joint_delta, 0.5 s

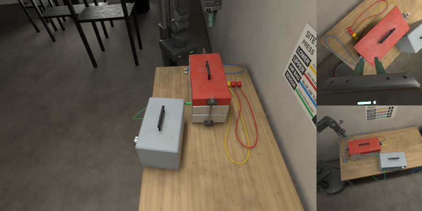R joints -2 19 64 -10 81 -20, 580 -79 1279, 28 -16 -95, 35 -90 26, 31. Torso joints 482. Base. Camera 1442 -805 1800, -64 23 -73, 44 89 -10

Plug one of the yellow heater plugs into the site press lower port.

B576596400
